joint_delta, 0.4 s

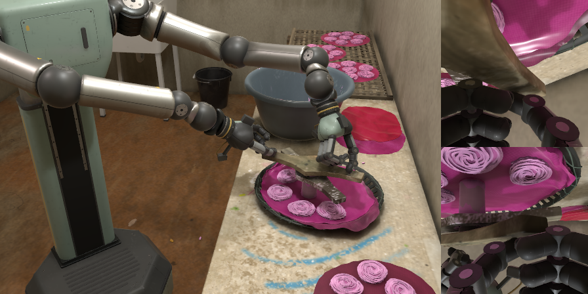R joints 82 -19 -110 58 -16 -8 8, 555 399 127, 32 77 -55, -92 38 0, 0, tips 0 0 145, 23 11 109, 0 12 109, -23 11 109. L joints 53 49 -29 56 -61 -24 -34, 747 501 129, 63 -7 -78, 17 98 5, 0, tips 0 -1 144, 23 -11 108, 0 -11 108, -23 -11 108. Torso joints 686. Camera 1435 -360 798, -72 48 -49, 56 82 -2

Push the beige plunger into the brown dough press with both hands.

R492494492496488500498501t500492505i500500501m500500500r500500501 L489497492498505494496516t500525510i500500500m500500499r500500500 T543
